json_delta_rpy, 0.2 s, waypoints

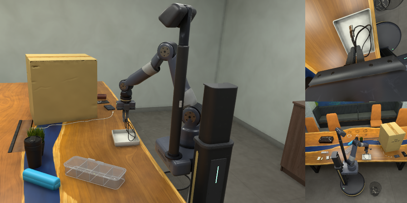R 355 304 896, 0 0 -100, -6 -100 0, 6. Camera -1131 674 1491, 90 -33 -29, -33 -94 6

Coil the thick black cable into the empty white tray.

{"arm": {"position": {"x": 2.5, "y": 30.5, "z": -43.5}, "rotation": {"roll": 0.3, "pitch": 0.0, "yaw": 2.5}, "grip": 0.00}}
